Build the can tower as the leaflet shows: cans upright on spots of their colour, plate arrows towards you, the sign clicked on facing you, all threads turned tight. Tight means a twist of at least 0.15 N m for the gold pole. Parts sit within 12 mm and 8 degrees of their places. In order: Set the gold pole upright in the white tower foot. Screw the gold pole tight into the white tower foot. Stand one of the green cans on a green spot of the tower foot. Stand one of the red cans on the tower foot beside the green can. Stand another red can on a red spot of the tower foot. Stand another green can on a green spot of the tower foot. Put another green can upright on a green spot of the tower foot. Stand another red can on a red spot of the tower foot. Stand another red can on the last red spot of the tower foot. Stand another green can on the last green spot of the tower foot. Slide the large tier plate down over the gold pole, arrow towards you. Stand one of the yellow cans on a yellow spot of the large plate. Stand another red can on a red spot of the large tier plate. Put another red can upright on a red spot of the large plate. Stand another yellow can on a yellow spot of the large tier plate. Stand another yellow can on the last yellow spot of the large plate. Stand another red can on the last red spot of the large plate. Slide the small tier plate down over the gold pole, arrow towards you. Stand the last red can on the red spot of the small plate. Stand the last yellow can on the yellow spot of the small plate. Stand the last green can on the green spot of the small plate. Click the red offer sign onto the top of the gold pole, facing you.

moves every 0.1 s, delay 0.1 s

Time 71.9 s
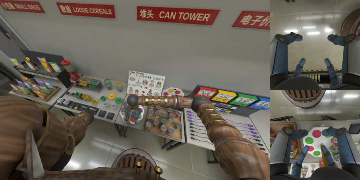C550 R499699332499600500453499588072t500454679i545500679m500546678r454500679e602619316 L310728285500600500589500545120t500570679i569500679m500431679r431500679e410656314

R555502485499502499500e549494476
R555501486499502499500e547493473
R555502485500502499500e546492471
R554502484500503499500e545490469
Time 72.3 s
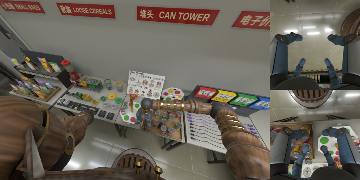C550 R522700326499600501455499589072t500454679i545500679m500546678r454500679e624616303 L310728285500600500589500545120t500570679i569500679m500431679r431500679e409656314

R554502484499503499500e543488467
R554502485499502500500e542486463
R554502485499502500500e540485461
R553502485500503499500e538483460
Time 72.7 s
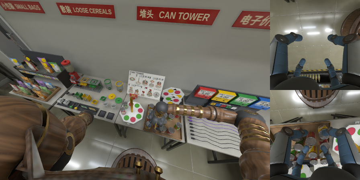C550 R543701320499600500458499591072t500454679i545500679m500546678r454500679e638612291 L310728285500600500589500545120t500570679i569500679m500431679r431500679e409656314

R553503485500503499500e534482459
R553505486499503499500e531482458
R550508487499503500500e526484459
R545511489500502500500e521486463
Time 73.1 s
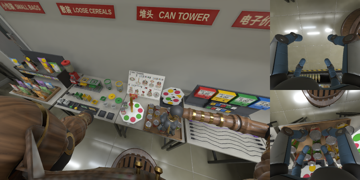C550 R566703314500600500462500593072t500454679i545500679m500546678r454500679e654605272 L310728285500600500589500545120t500570679i569500679m500431679r431500679e409656314

R534510492500502499500
R523508494
R511504496
hold
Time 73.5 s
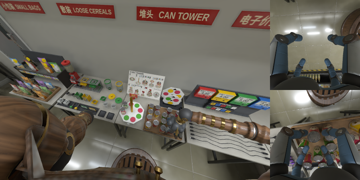C550 R579707311500600500465500594072t500454679i545500679m500546678r454500679e660600259 L310728285500600500589500545120t500570679i569500679m500431679r431500679e409656314

hold
hold
R499507499t500505500i495500500m500495500r506500500
R499514498t500511500i490500500m500490500r512500500
